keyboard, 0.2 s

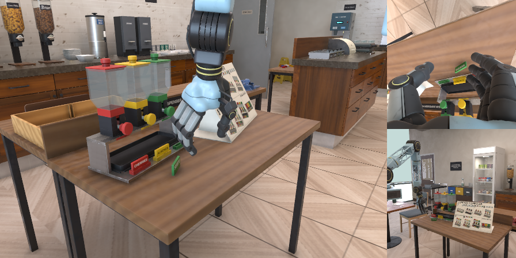R 28 262 699, -4 96 27, -88 10 -47, 83, tips 0 -54 176, 30 52 178, 0 52 178, -30 52 178. Base. Camera 409, 0 33 95, 100 1 0

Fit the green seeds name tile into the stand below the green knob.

> a18 r5 w24 k2 q10
